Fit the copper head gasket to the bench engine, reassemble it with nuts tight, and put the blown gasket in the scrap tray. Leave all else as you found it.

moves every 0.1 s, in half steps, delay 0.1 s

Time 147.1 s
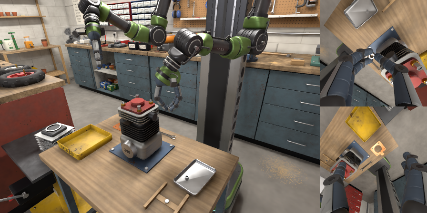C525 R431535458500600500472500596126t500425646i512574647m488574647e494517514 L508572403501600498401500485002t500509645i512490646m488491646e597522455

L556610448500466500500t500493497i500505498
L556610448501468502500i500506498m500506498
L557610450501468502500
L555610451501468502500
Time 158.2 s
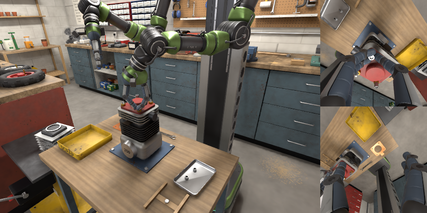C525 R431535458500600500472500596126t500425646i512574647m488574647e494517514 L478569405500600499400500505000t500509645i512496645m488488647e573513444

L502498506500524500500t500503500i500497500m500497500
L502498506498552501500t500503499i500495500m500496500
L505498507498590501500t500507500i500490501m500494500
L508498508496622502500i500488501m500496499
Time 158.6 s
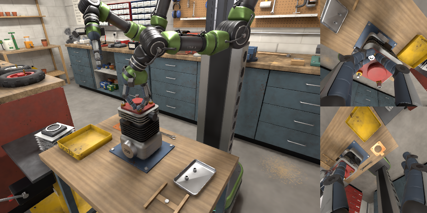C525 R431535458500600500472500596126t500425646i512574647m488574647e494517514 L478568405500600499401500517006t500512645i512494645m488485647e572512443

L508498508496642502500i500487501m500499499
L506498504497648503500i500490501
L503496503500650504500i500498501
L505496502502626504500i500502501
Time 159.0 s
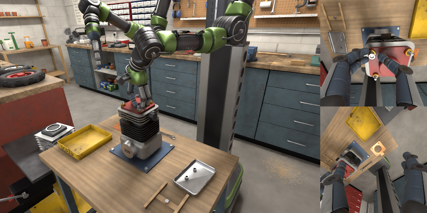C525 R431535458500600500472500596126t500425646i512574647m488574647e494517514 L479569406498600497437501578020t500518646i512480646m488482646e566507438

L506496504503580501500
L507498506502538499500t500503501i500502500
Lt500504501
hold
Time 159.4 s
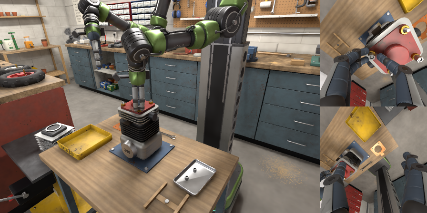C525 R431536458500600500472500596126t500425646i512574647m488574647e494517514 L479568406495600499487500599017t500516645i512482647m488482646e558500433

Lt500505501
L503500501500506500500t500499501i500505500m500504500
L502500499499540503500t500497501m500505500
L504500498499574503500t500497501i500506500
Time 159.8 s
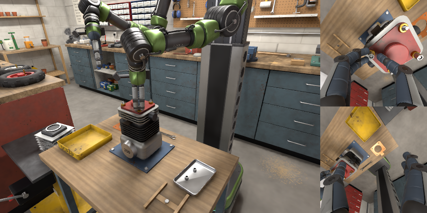C525 R431535458500600500472500596126t500425646i512574647m488574647e494517514 L479568406496600500490500599016t500516645i512483647m488483646e557500432

L504498500499572503500t500496500i500506500m500505500
Lt500495500i500506500m500505500
L503498503500514500500t500495500i500503500m500499500
L503498503500492500500t500497500i500501499m500499500
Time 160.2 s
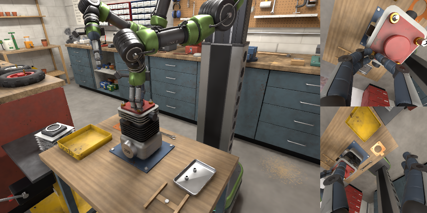C525 R431535458500600500472500596126t500425646i512574647m488574647e494517514 L479569406495600501524500597006t500511646i512489647m488487647e552495430

L502498504499450498500t500496498i500506498m500506498
L499498503499406498500t500492495i500509496m500511496
L499498503501372497500t500492495i500510496m500511496
L499496503502358499500t500492496
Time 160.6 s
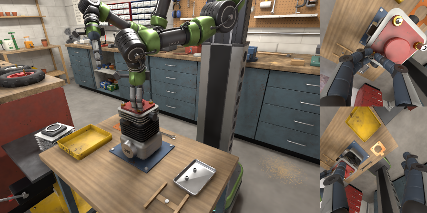C525 R431535458500600500472500596126t500425646i512574647m488574647e494517514 L479569406496600499504501600002t500509645i512491647m488488647e555498432

L500496500504354498500t500491496i500508497m500512496
L500496500504352498500t500489495i500509496m500513495
L500496500504352500500t500488495i500510496m500514494
L502494499504352500500i500509496
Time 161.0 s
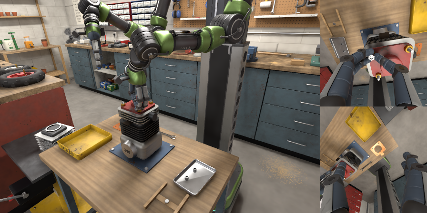C525 R431535458500600500472500596126t500425646i512574647m488574647e494517514 L478569406499600497431501573001t500509644i512492646m488488647e566508438

L504494500503352503500
L504494500503358503500
L503494503502398504500
L502494504502442504500
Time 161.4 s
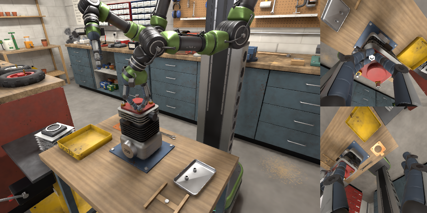C525 R431535458500600500472500596126t500425646i512574647m488574647e494517514 L478569405501600499400501499001t500509645i512493646m488488647e573513445

Li500507497
L502496506
hold
hold
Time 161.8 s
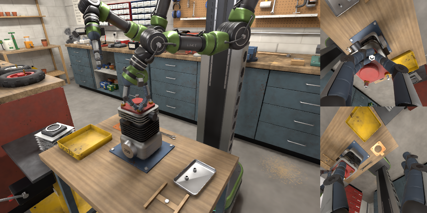C525 R431535457500600500472500596126t500425646i512574647m488574647e494517514 L478568404500600500403500474001t500509645i512493646m488488647e574514446

hold
L502496506500504500500t500493496i500504498m500507497
L502498506500508500500t500499500i500501500m500501500
L502498506500518500500t500501500i500499500m500498500
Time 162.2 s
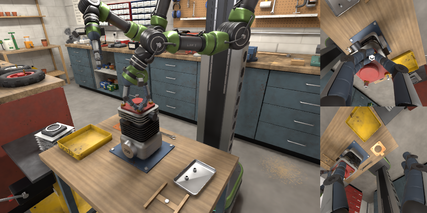C525 R431535458500600500472500596126t500425646i512574647m488574647e494517514 L478568404500600500403500474002t500509645i512493646m488488647e574514446

L503498507500534500500t500502500i500497500m500497500
L501498508498568501500t500503500i500496500m500495500
L501500508497602499500t500507500i500492500m500493500
L500500506496628502500t500507500i500492500m500497500
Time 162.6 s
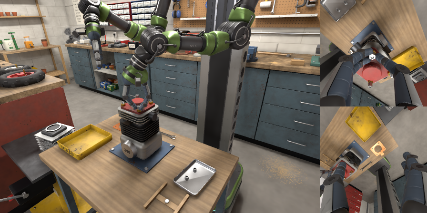C525 R431535458500600500472500596126t500425646i512574647m488574647e494517514 L478568405500600499400500491008t500513645i512489647m488486647e574513446

L502498504496638502500t500505500i500493499
L503498503499640503500t500502500i500496500
L505496502500640504500i500499500
L505496502500640504500i500501500
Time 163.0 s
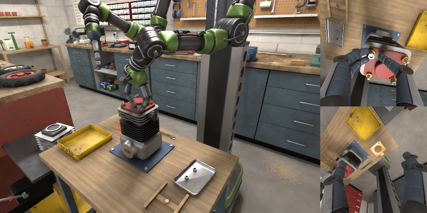C525 R431535458500600500472500596126t500425646i512574647m488574647e494517514 L478569406499600497420501559020t500519646i512481646m488482647e568510440

L506496504500632504500
L507498506501596502500
L507498506
L506498504502520499500t500504501
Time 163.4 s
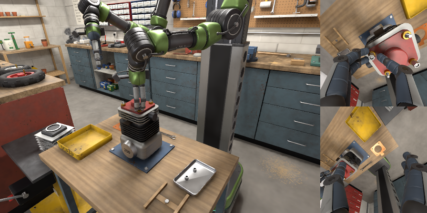C525 R431535458500600500472500596126t500425646i512574647m488574647e494517514 L478568406495600499480500598016t500516645i512482646m488482647e559502433

L505498502500506500500
L505500502t500505502
Lt500506502
hold
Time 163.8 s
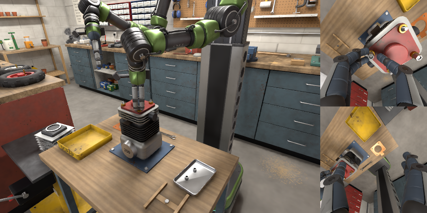C525 R431535458500600500472500596126t500425646i512574647m488574647e494517514 L479568406495600500489499599017t500516645i512482646m488483647e558500433

L504502500497520499500t500497501i500504500m500506500
L506504500498560501500
L506502500498576501500t500496500i500504500m500506499
L504498498500560500500t500495500i500505500m500506500
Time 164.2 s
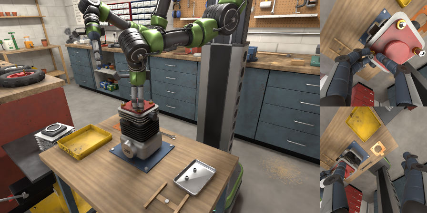C525 R431535458500600500472500596126t500425646i512574647m488574647e494517514 L479569406495600500506500600011t500514646i512485647m488487647e556499432

Lt500495500i500505500m500501500
L503498501500506500500t500495500i500505500
L501498502498472501500t500495500i500505500
L499498503498426501500t500500499i500506500
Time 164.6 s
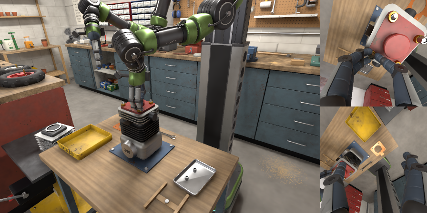C525 R431535458500600500472500596126t500425646i512574647m488574647e494517514 L479569406496600501525500597004t500509646i512489647m488488647e551494430

L499498503499386498500i500506499
L499498503501364497500t500495498i500503499m500504499
L501498502504356498500t500488496i500504498m500508497
L500498500504352498500t500484493i500507496m500513495
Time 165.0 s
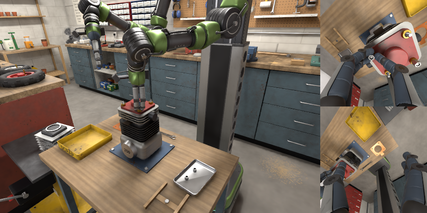C525 R431535458500600500472500596126t500425646i512574647m488574647e494517514 L478569406497600498466501594003t500509646i512492647m488487647e559502434

L502498499504352498500t500484493i500508496m500515494
L504496498503352501500
L506496498503352501500i500506497m500516493
L506496500503352503500
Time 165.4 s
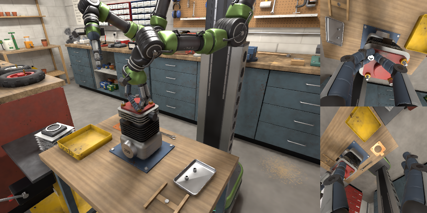C525 R431536458500600500472500596126t500425646i512574647m488574647e494517514 L477569405501600498408501539000t500508646i512494646m488487648e569510440

L507496501503376503500
L506496504502422504500
Li500503498
L507496506498488501500
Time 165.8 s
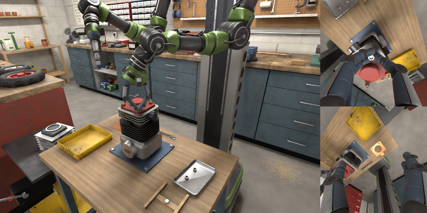C525 R431535457500600500472500596126t500425646i512574647m488574647e494517514 L478568404500600500403500477000t500508646i512495645m488488647e573514446

hold
hold
hold
L506498504500504500500t500488495i500503499m500510496
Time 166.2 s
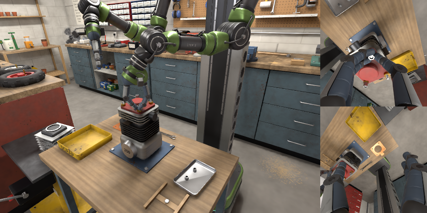C525 R431535458500600500472500596126t500425646i512574647m488574647e494517514 L478568404499600499404499474000t500508646i512494645m488488647e574514447

L507500506500508500500t500496499i500501500m500503499
L505500507499520498500t500501500i500499500m500499500
L505500507499536498500t500502500i500498500m500498500
L503500507498568496500t500503499i500496500m500496500
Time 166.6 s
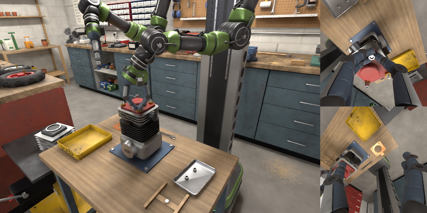C525 R431535458500600500472500596126t500425646i512574647m488574647e494517514 L478568405499600499402499479002t500511647i512494645m488488647e574514446

L503500507497602499500t500503499i500495500m500495500
L504500509497626499500t500509499i500489501m500494500
L503500507498638501500t500507499i500488501m500497499
L503500507499640503500t500504500i500489502m500499500
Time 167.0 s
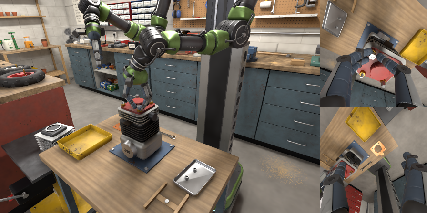C525 R431535458500600500472500596126t500425646i512574647m488574647e494517514 L478569406500600498406501533015t500517646i512486646m488482647e572512443

L503496503500640504500i500496501
L505496502500640504500i500501500
L507496501500634504500i500503500
L509498505501598502500
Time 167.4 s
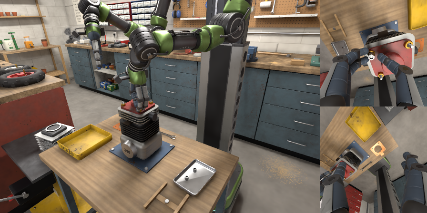C525 R431535458500600500472500596126t500425646i512574647m488574647e494517514 L478569406497600497456501590018t500517645i512481647m488482647e564506436

L507498506
Lt500504501
hold
Lt500505502
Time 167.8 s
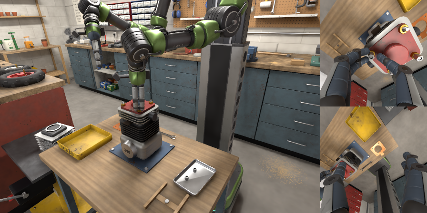C525 R431535458500600500472500596126t500425646i512574647m488574647e494517514 L479568406496600499488500599016t500516645i512482647m488482647e558500433

Lt500506502
L504500500500522500500t500498501i500505500m500506500
L504502500498562501500t500496501
L504500500499578503500i500505500m500506500
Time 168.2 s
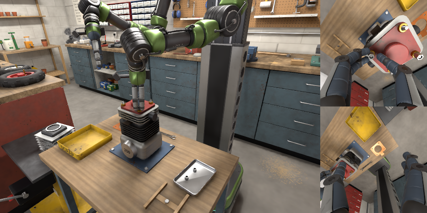C525 R431535458500600500472500596126t500425646i512574647m488574647e494517514 L479568406496600500494500600013t500515645i512484647m488485647e557500432

L504498500499560503500t500495500i500501500m500506500
Lt500494500m500501500
L503498501500506500500t500494500m500500499
L503498501499472498500t500497499i500504499m500505498
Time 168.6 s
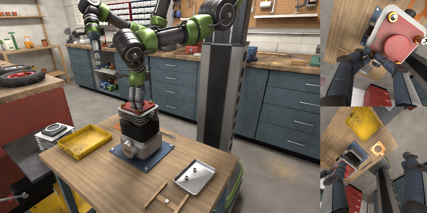C525 R431535458500600500472500596126t500425646i512574647m488574647e494517514 L479569406495600501525500597006t500510646i512486647m488487648e552495430

L501498502499426498500t500493496i500508497m500510496
L499498503499386498500t500491495i500510497m500512496
L498498501501364497500t500491495i500507497
L498496501502356499500m500511496
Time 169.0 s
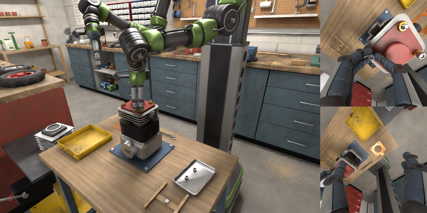C525 R431535458500600500472500596126t500425646i512574647m488574647e494517514 L479569406496600498485501599003t500508645i512489646m488488647e556499432

L498496501504352498500
L500496500504352500500t500489495i500506498m500512496
L500496500504352500500t500488494i500508497m500513495
L502496499503352501500t500487494i500509497m500514495
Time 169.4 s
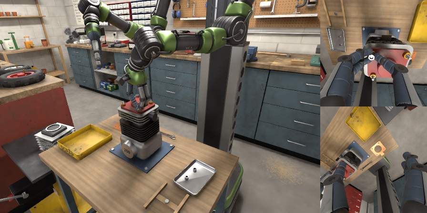C525 R431535458500600500472500596126t500425646i512574647m488574647e494517514 L478569406500600498417501556002t500509645i512489646m488489647e567509439

L504496498503352501500
L504496498502378504500
L504496500500422504500t500486493m500512494
hold
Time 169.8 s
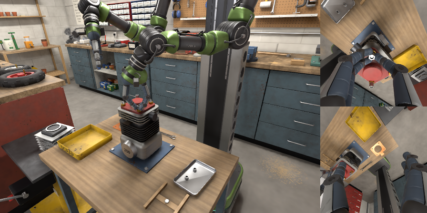C525 R431535458500600500472500596126t500425646i512574647m488574647e494517514 L478568405501600500401501483002t500509645i512489647m488490647e573513445

hold
hold
L503496503500500500500
Lt500490495i500507497m500509496
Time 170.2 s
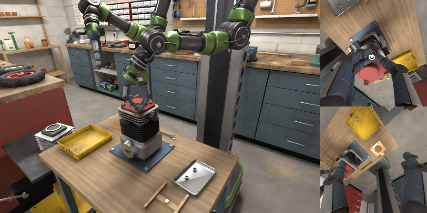C525 R431535458500600500472500596126t500425646i512574647m488574647e494517514 L478568405500600500403500474002t500509645i512489647m488490647e574514447

L503498503500502500500t500496499i500503499m500503499
L503498503500508500500t500501500i500499500m500499500
L504498505500520500500t500502500i500498500m500498500
L504500505499536498500t500503500i500496500m500496500
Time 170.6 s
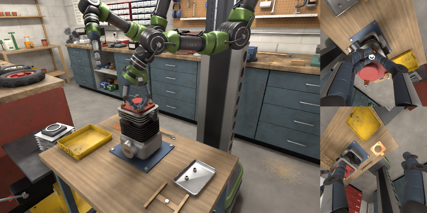C525 R431535458500600500472500596126t500425646i512574647m488574647e494517514 L478568405500600500403500476004t500510646i512488647m488490647e574514446

L504500505497568499500t500504500i500495500m500495500
L504500505497602499500t500508500i500493500m500493500
L503500503496626500500t500506500i500494500m500495500
L502498504496636502500i500498500
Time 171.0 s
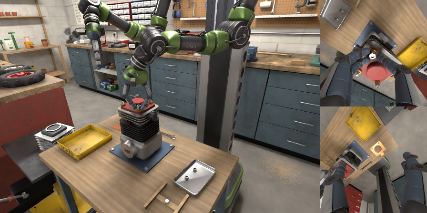C525 R431535458500600500472500596126t500425646i512574647m488574647e494517514 L478569406501600499401501515016t500516646i512482647m488484647e573513445

L503498503497640503500i500501500
L503496503500640504500
L505496502500640504500
L506496504502632504500m500501499
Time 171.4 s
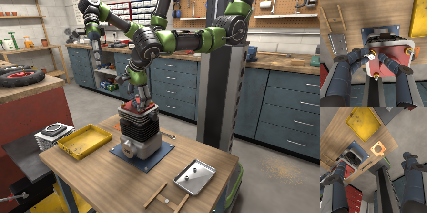C525 R431535458500600500472500596126t500425646i512574647m488574647e494517514 L478569406498600497440501580019t500518645i512482647m488482647e566508438

L509498505501596502500
L507498506502554499500
Lt500504501
Lt500505501
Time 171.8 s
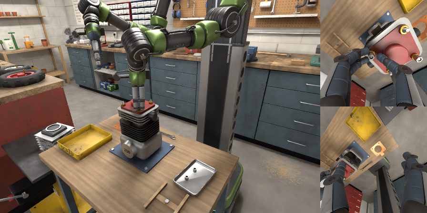C525 R431535458500600500472500596126t500425646i512574647m488574647e494517514 L479568406495600499487500599016t500516645i512482647m488483646e558501433

hold
Lt500506502
L504502500498522501500t500498501i500505500m500504500
L506502500499562503500
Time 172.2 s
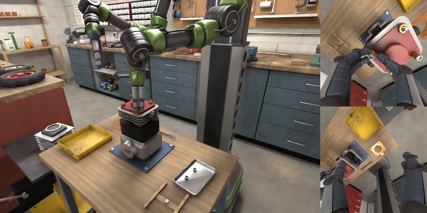C525 R431535458500600500472500596126t500425646i512574647m488574647e494517514 L479568406496600500489500599016t500516645i512482647m488483646e557500433

L506500500499578503500t500496501i500506500m500504501
L504498500501560502500t500496500i500500499m500504500
Lt500495500m500505500
L503498501500506500500t500495500i500499500m500500499
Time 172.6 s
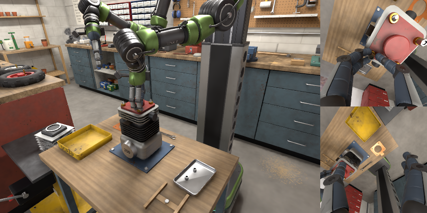C525 R431535458500600500472500596126t500425646i512574647m488574647e494517514 L479568406495600501524500597008t500512646i512486647m488487647e552495431

L503498501497472499500t500495500m500500499
L499498503497426499500t500498499i500501500m500504499
L499498503499386498500t500494497i500505498m500508498
L498498501501364497500t500491495i500508497m500511497
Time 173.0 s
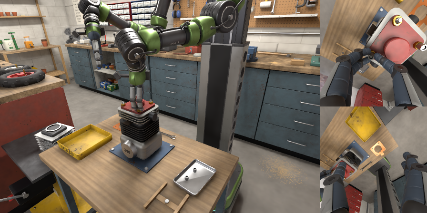C525 R431535458500600500472500596126t500425646i512574647m488574647e494517514 L479568406496600499504501600005t500509646i512486647m488487647e554497431

L498496501502356499500t500495497i500503499m500507498
L497496499504352498500t500494497i500502499m500508497
L500496500503352501500t500492496i500503499
L501496497503352501500t500491495m500509496
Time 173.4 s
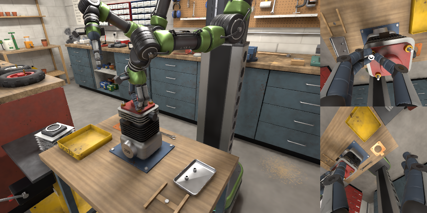C525 R431535458500600500472500596126t500425646i512574647m488574647e494517514 L478569406499600497431501572003t500508645i512488646m488489647e565507437

L504496498503354501500t500489495i500505498m500510496
L506496498503352503500t500488495i500506498m500510496
L504496498502378504500t500488494
L504496500502422504500
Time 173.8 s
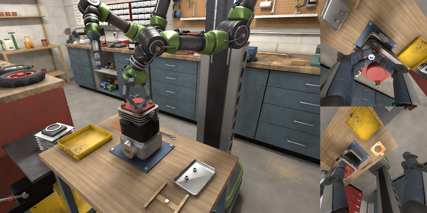C525 R431535458500600500472500596126t500425646i512574647m488574647e494517514 L478568405501600499400501498001t500508645i512489645m488491646e572513444

Lt500487494
L505496502500488500500
Lt500488494i500507497m500509496
hold
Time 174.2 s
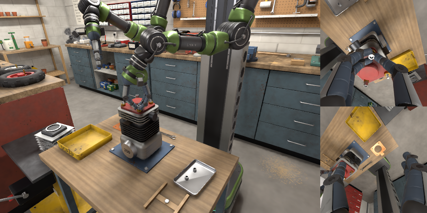C525 R431535458500600500472500596126t500425646i512574647m488574647e494517514 L478568405499600500403499474001t500508645i512489646m488491646e574514446

hold
L506498504499504498500
L506498504499508498500t500493496i500504498m500504497
L506498504499520498500t500503499i500498500m500497499
L506498504499536498500t500509501i500494501m500491501
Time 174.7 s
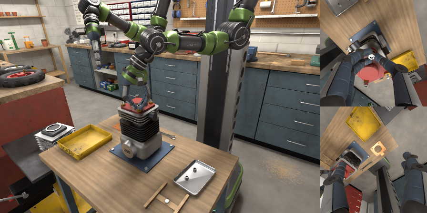C525 R431535458500600500472500596126t500425646i512574647m488574647e494517514 L478568405500600500403500475001t500508645i512489645m488492646e574514447

L504498505497570499500t500510501i500494501m500491501
L504500505497602499500t500508501i500494501m500493501
L502500504496626502500t500503501i500497501
L503500503498636501500t500501500i500499500m500499500
